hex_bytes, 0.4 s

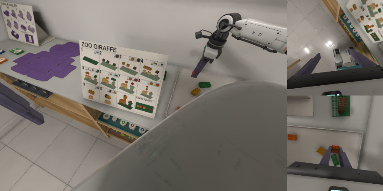R 300 410 490, -11 99 4, 43 1 91, 30. L -277 205 61, 0 100 0, 80 0 60, 128. Base. Head -37 52. Camera 499, 0 78 62, 100 0 0

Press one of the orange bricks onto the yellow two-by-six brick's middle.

CAF81583F801810750D74800800800800800800000800800800800800
